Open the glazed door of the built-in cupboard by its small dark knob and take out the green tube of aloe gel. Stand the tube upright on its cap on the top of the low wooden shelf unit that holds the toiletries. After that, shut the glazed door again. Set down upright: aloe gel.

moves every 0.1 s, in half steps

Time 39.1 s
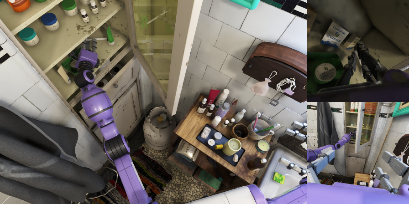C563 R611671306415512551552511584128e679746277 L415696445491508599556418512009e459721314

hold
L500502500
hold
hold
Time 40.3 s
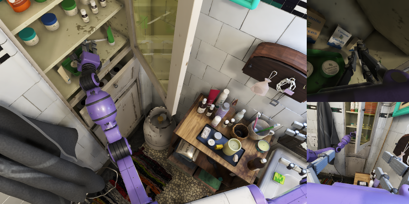C563 R611671306415512551552511584128e679746277 L415696440478506597557420518009e460734315

L504502462509482508500
L509504455512482508500
L512506450515484508500e523588490
L519510446518486508500
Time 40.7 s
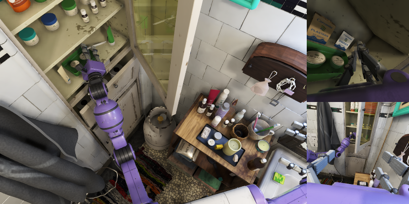C563 R611671306415512551552511584128e680746277 L417697429466495594560422518009e463752313

L525512444519488510500
L532516443522488510500
L539520442523492509500
L551526443525494510500e556590467
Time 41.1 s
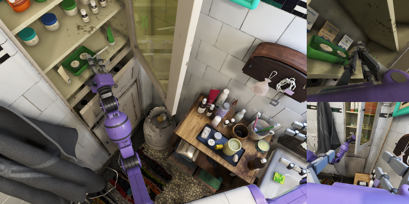C563 R611671306415512551552511585128e680746277 L425701416461478589564424509009e470773308

L556528443526494509500
L562532443526496509500
L565534444522498510500
L568536441518502511500
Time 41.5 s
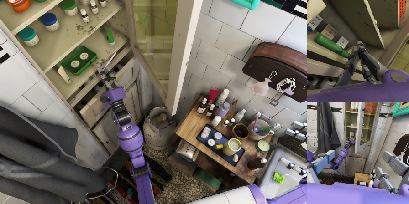C563 R611671306415512551552511585128e679746277 L439708404461461583569428498009e483790299

L568540438512504511500
L567544434508506512500e526568430
L566544429503508513500e511564421
L563544426502510514500e497560415
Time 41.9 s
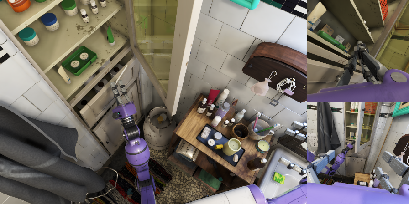C563 R611671306415512551552511585128e679746277 L453717389469454583575434492009e489805284

L563546426500510516500
L563548426499510514500
L565546425499510514500
L565546425498510515500
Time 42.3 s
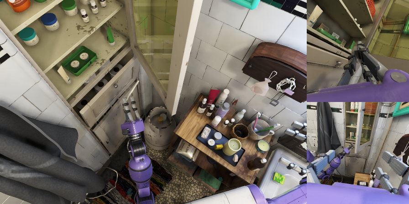C563 R611671306415512551552511585128e679746277 L467727372479452585581442487009e488816263

L563546426498510515500
L565544428500512516500
L567544431500512516500
L572542440500516516500
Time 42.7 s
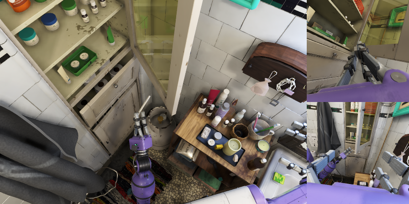C563 R611671306415512551552511585128e679746277 L481737356491451587585451481009e486822241

L579540450503520516500
L585538461506526516500
L592536468507530515500
L595534475507532515500
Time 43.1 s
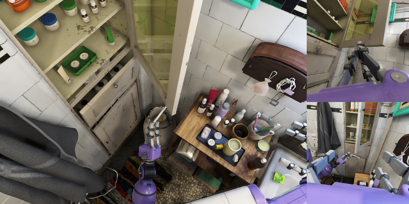C563 R611671306415512551552511585128e679746277 L500744347513447584584461463009e480822226

L599532480509534516500
L601530481507536518500
L601528481506536516500
L599524480506534516500
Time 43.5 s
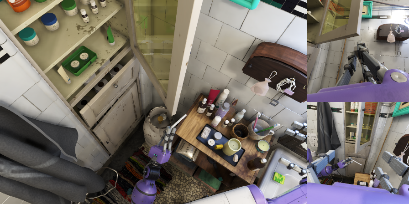C563 R611671306415512551552511584128e679746277 L521750343539446575576473441009e469819225

L601516479504534517500
L601504476499534520500
L601496473496532520500
L603488472494532521500
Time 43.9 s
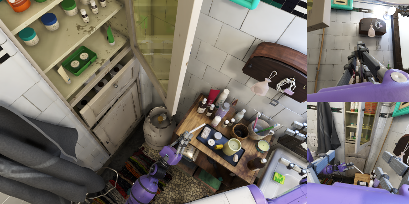C563 R611671306415512551552511584128e679746277 L543750337561452563563481425009e457813236

L604480470493532522500
L601478470490530522500e451438620
L600478471490528522500e472436623
L599480477491522521500e493436626
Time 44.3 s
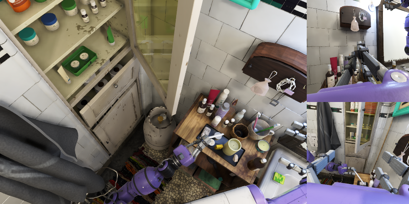C563 R611671306415512551552511584128e679746277 L566745330579466551548484414009e448802260

L598478484491516521500e517440626
L594478495490506522500e543452619
L592478502490498522500e567458611
L590478509491492521500e591468601
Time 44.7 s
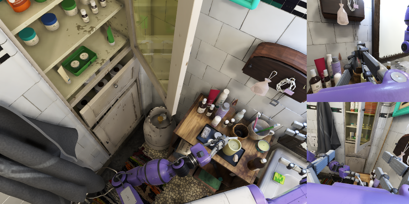C563 R611671306415512551552511584128e679746277 L586740329584482551549485414009e458793285

L587480515493486522500e609470591
L587480517493482522500e620466583
L585478519491482521500e627458575
L587478517491482521500e629450566
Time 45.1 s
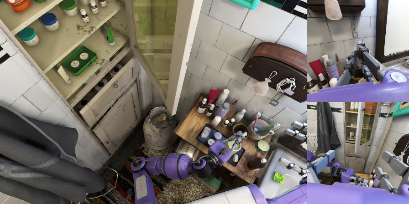C563 R611671306415512551552511584128e679746277 L604736333579498561561488421009e483786303

L587478517491482521500e629442554
L585478516491482521500e628438540
L585480516491482521500
L584478517493482519500
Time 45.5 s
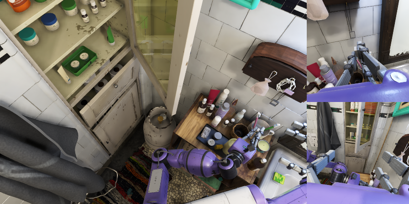C563 R611671306415512551552511584128e679746277 L623731337569513571572494431009e510772312

L578480517493484519500
L567482513493486517500
L553486509495488512500
L535490507497492508500
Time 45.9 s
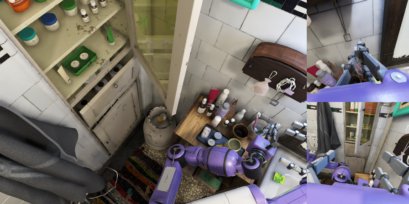C563 R611671306415512551552511584128e679746277 L637728339560523577579499439009e530759313

L522494504498496504500
L511498504500498503500
hold
hold
L498498501
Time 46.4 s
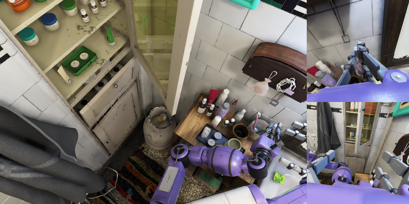C563 R611671306415512551552511584128e679746277 L639727339558525578580500440009e534756312

hold
hold
hold
L500498503
hold
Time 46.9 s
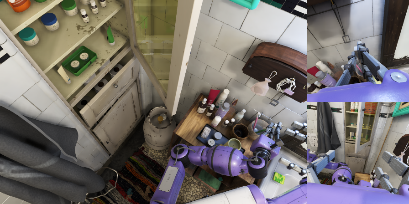C563 R611671306415512551552511584128e679746277 L638727340558525578580500440009e534756313

hold
hold
L500512500e500514494
L501526502
L504546502
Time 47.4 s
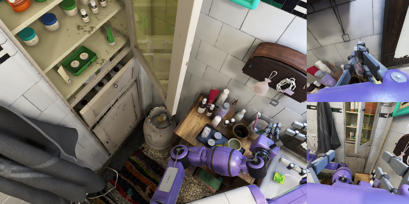C563 R611671306415512551552511584128e679746277 L639729340558525578580500440009e533758312

L503562503
L503570503
L503572503
L504570505
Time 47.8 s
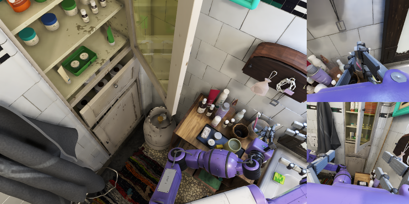C563 R611671306415512551552511584128e679746276 L639744341558524578580500440009e530766310

L505566506
L505558509
L505550509e492528488
L505542509
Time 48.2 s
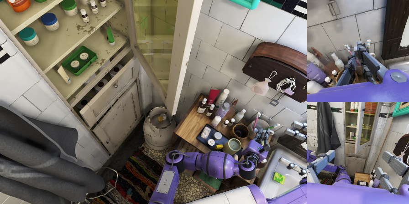C563 R611671306415512551552511584128e679746276 L640756342558525578580501440009e527772308

L507536505
L505528506
L503520503
L501512502
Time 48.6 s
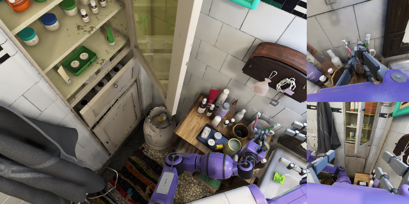C563 R611671306415512551552511584128e679746277 L642763344558525578580500440009e526775306

L501508502500500500520
hold
hold
hold
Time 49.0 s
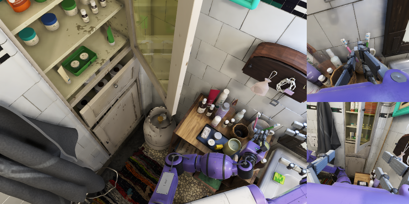C563 R611671306415512551552511584128e679746277 L642764344558525578580500440020e526775306

hold
hold
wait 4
L500502500
hold
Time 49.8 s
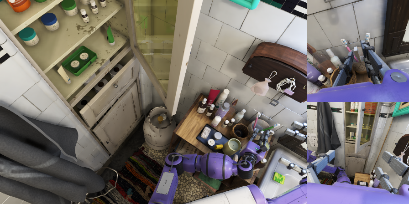C563 R611671306415512551552511584128e679746277 L642764344558525578580500440030e526775306

hold
hold
L497496497500500500503
L493490492500500500505
L490480485
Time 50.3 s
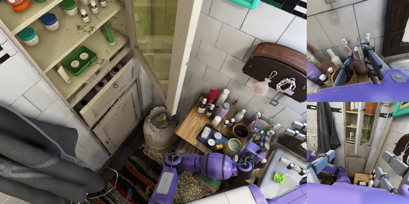C563 R611671306415512551552511584128e679746277 L641763343558525578580500440030e526775306

L484474479500500500507
L471468475499502498500
L456466474500504497500
L441466477503508495500
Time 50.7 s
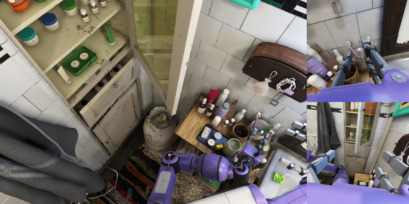C563 R611671306415512551552511585128e679746277 L633756337560524576579499438037e522775308

L428470481503510492504
L416476486502514490500e403522505
L404480491504514489500
L398486499507512486500
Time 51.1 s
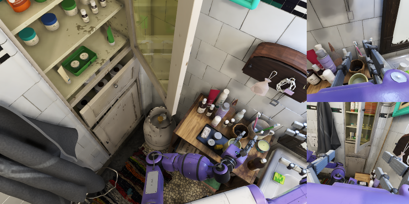C563 R611671306415512551552511585128e679746277 L614751334569516570572495431041e502779309

L398492504508508488504
L398496514509502486500
L398500523512498487500e384530449
L399506530512492487500
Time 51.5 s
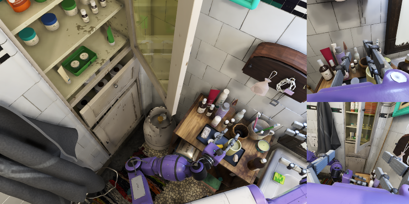C563 R611671306415512551552511585128e679746277 L592750338571504571571494430045e475784302

L398508535514486488504
L399510540515482487500
L399510540515482487500
L399512540515482487500
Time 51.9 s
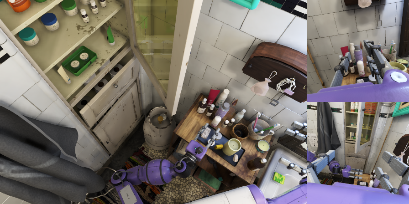C563 R611671306415512551552511585128e679746277 L570752346561490578578494438049e457790287

L399510540515482487504
L398510538512480489500
L400508537509478492500e471526427
L400504537506474495500e479518442
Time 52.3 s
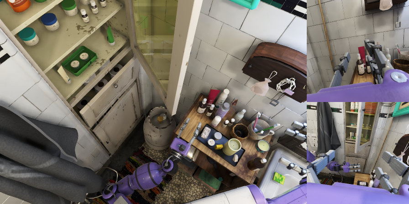C563 R611671306415512551552511585128e679746277 L548754354548480585586492449053e447796270

L398502538500472497503e479508457
L397498537496468501500
L395496535493466501500
L395494535491464502500
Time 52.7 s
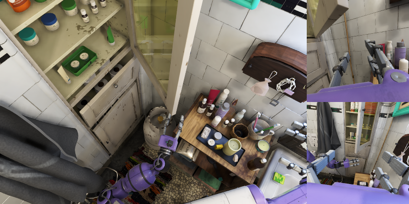C563 R611671306415512551552511584128e679746277 L525753362528483595595492471056e441795264

L397494537490464504504
L398492535490464504500
L397492534490464504500
L400490537490466504500
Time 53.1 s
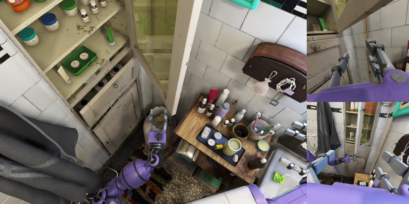C563 R611671306415512551552511584128e679746277 L502751370503490599600493497060e436789264

L405484540490470504500
L413472546490474504500
L423462551491480502503
L434450558493486501500
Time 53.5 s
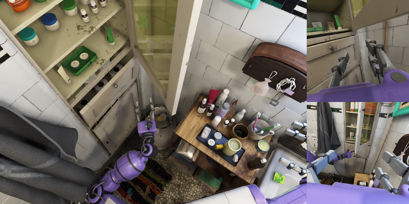C563 R611671306415512551552511584128e679746277 L484745381486496599599496514060e432781270

L441442560493490501504
L445436561493492501500
L447436564493496501500e496446541
L449434566494496500500e499446541
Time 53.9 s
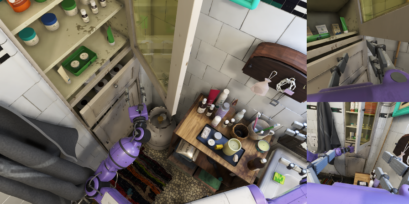C563 R611671306415512551552511584128e679746277 L472731395481501598598497519064e430769279

L449434566494496500500e500442540
L450432565496496501500
L449432563496496501503
L450438565493496501503
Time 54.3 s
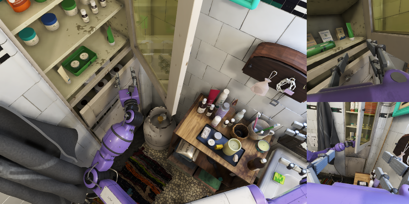C563 R611671306415512551552511584128e679746277 L460716409477505597597499523064e431756288

L451440566493498501503
L456450568496498501503
L460460570498498501500
L468474570498498501500
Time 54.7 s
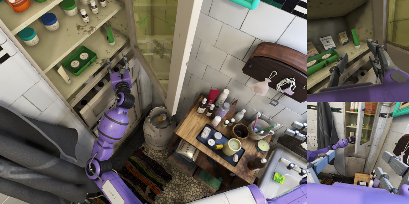C563 R611671306415512551552511584128e679746276 L451706424475508597597500525067e436744297

L476484566
L483496560e535484534
L490502549e531492526
L495506534e523494520
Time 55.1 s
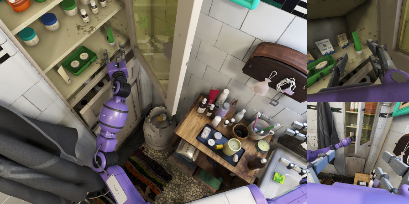C563 R611671306415512551552511584128e679746277 L447705436475509596597500525067e443740304

L497502521e513492512
Le507500505
L500500503
L501502502
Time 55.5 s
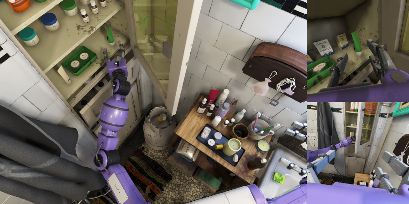C563 R611671306415512551552511584128e679746277 L446705438475509596597500525067e445739305

hold
hold
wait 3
L498500507499500498500
L494500518500500497500
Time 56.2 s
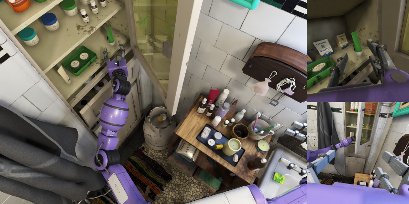C563 R611671306415512551552511584128e679746277 L446705438475509596597500525067e445739306

L492498533502500493500
L488500545502498490497
L488498547502498493500
L487500546502500493496
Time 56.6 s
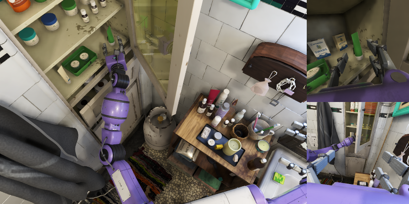C563 R611671306415512551552511584128e679746277 L444705447475509596597495526066e452734311

L487498543
L489500539
L492500536
L492500533
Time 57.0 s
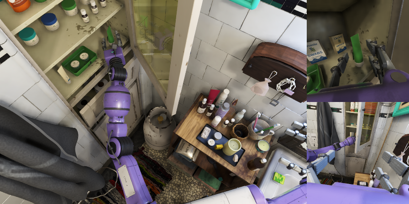C563 R611671306415512551552511584128e679746277 L442705456476509597596492525063e463726317

L494498527
L495500515
L497500505500498500500
L498500501
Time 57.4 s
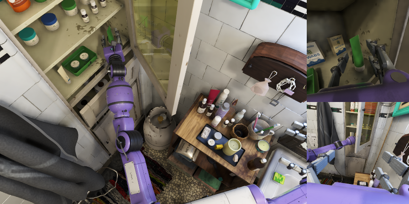C563 R611671306415512551552511584128e679746277 L441705460475509597596492525063e472717320

hold
L500500500500500500460
L500500500500500500460
L499500498500500500460
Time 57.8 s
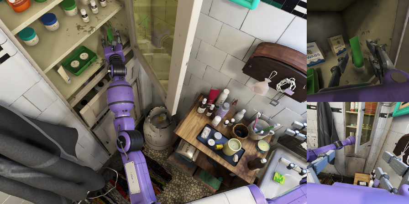C563 R611671306415512551552511584128e679746277 L441705460475509596596492526063e473717320

L500500500
hold
L501500502500500500460
L500500500500500500464
